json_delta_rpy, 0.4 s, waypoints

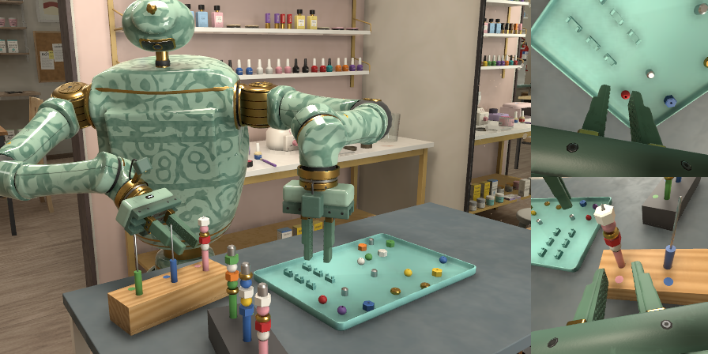R 545 149 89, 39 78 -50, 90 -44 1, 29. L 557 383 81, -1 1 -100, 28 96 0, 23. Base. Camera 1378 374 410, -97 -9 -23, -9 100 -1

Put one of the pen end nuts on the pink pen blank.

{"right": {"position": {"x": 0.0, "y": 0.1, "z": 0.0}}, "left": {"position": {"x": -2.4, "y": 49.5, "z": -39.1}, "rotation": {"roll": 0.0, "pitch": 0.3, "yaw": 14.9}}, "base": {"forward": -0.2, "left": 0.0, "turn_left": 0.0}}
